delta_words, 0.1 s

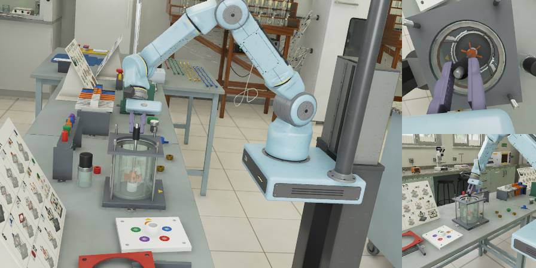R -151 427 1362, 5 87 -50, -99 0 -10, 19. Base. Camera 1421, 4 29 96, 99 -12 0

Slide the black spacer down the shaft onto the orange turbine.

R down 33 close 10 B500500500
